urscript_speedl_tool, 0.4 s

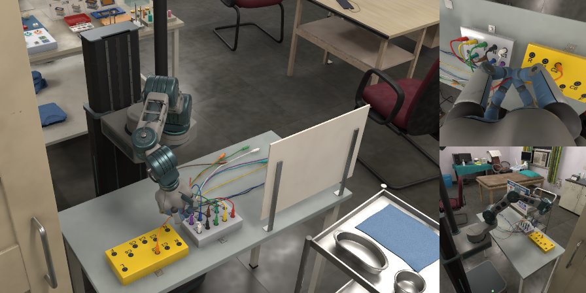R -65 1155 1186, 20 96 20, -98 21 -2, 3, tips 0 -13 155, 9 0 154, 0 9 154, -14 0 156. Base. Camera 1289, 3 60 80, 100 -5 0

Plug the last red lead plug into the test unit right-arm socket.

speedl(in_tool([0.079, 0.022, 0.068, 0.04, -0.06, 0.07]), a=5)
rq_move(255)
set_thumb([0.000, 0.000, 0.000])
set_index([0.000, 0.000, 0.000])
set_middle([0.000, 0.000, 0.000])
set_ring([0.000, 0.000, 0.000])
set_base([0.000, 0.000, 0.000])
